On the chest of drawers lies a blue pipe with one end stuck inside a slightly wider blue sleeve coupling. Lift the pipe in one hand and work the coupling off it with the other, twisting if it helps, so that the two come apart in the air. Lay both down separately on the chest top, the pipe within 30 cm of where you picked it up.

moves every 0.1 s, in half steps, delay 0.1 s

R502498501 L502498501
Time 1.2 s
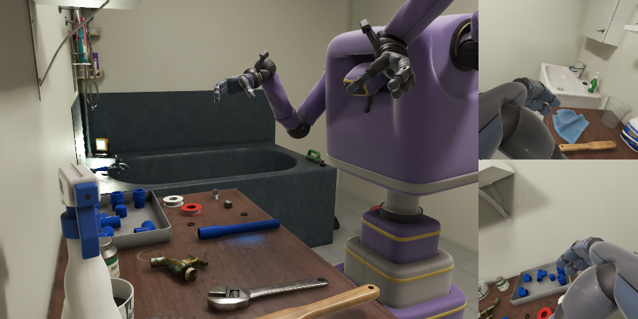C513 R496517520501550414400502501083t517489604i526592607m507592607e555550595 L560508422429558461452501588083t517511604i526408607m507408607e610441412

R502502501 L502502501
R502512501e500514496 L502512501e496518496
R502526501e497530492 L500526500e494538490
R500538500e496542491 L496540498501500498500e490550488
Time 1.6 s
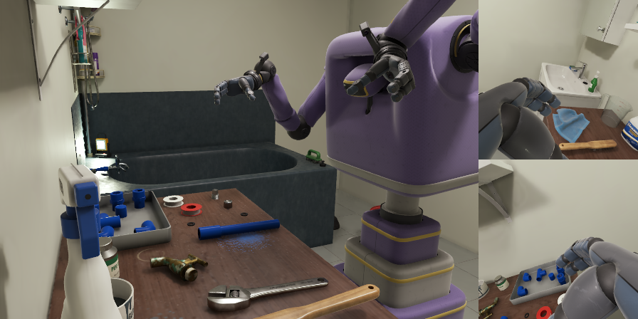C513 R496520520501551414400502500083t517489604i526592607m507592607e556551595 L560510422429558461452501588083t517511604i526408607m507408607e609443412

R500544500e499548493 L492554498502500496500e481554493
R502550501e502550496 L492562498502500496500e476556495
R502544501e499548497 L492556498e479554494
R502538501500500500500e494544495 L494550499501500498500e483550494
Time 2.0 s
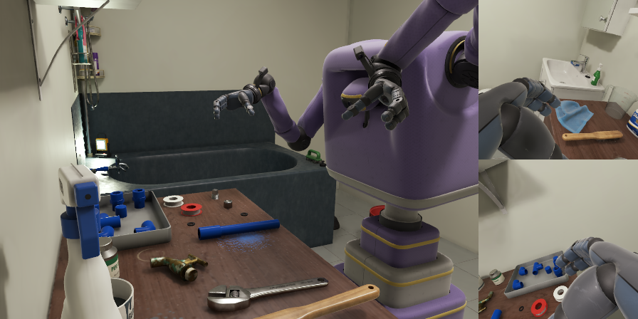C513 R496532519501551414400502501083t517489604i526592607m507592607e556564594 L558524422430560461452502588083t517511604i526408607m507408607e605457410

R502540501e496546496 L495554497502500496500e480550495
R502538501e494544495 L495550497500500496500e483548494
R502536501e494544495 L492548498502500496500e483548494
R502536501e494544495 L494548499502500496500e483548494
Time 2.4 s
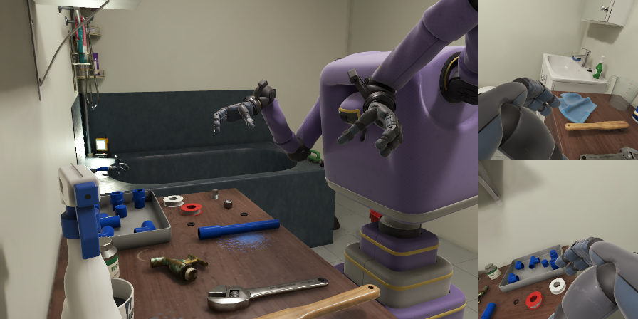C513 R495540519501551414400503501083t517489604i526592607m507592607e555572593 L556535421432563462453502588083t517511604i526408607m507408607e602466409

R504538502e494544495 L495550497502500496500e483550494
R504538502e493544496 L493552496502500496500e481550493
R502538501e493544496 L492554498502500496500e481552493
R502536501e492544494 L492552498502500496500e479552494
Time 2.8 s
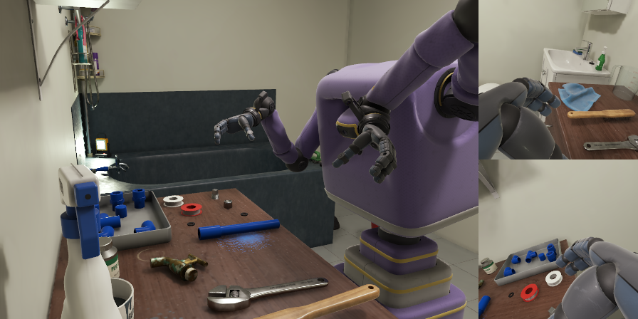C513 R496549519501551414400503501083t517489604i526592607m507592607e555582593 L554547420434565463452502588083t517511604i526408607m507408607e598476407

R504536502e494546495 L492554498500500496500e479552492
R504532502e490544493 L493548496500500496500e484548492
R504522502e482540491 L496534498502500496500e491540491
Re487522491 L500514500
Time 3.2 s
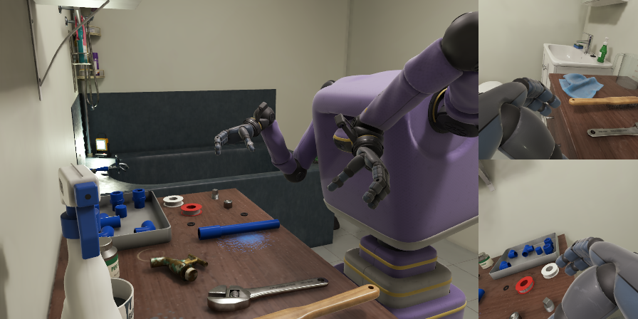C513 R496557519501551414400503501083t517489604i526592607m507592607e553592592 L552559419436568463453503588083t517511604i526408607m507408607e594488406

hold
hold
hold
hold
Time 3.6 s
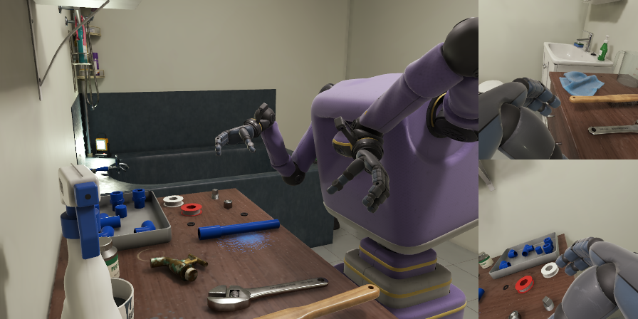C513 R496557520501551414400502501083t517489604i526592607m507592607e551595590 L552559419436568464453503588083t517511604i526408607m507408607e594490405

Rt500501500i500499500m500499500 L499500502t500499500i500501500m500501500
R503498499502498505500t500511501i500488500m500488500 L498498504504494502500t500489501i500512500m500512500
R502496496504494511500 L495496506509486504500
R501496489506490514500t500515501i500489500m500489500 L487494509515478505500t500485501i500511500m500511500
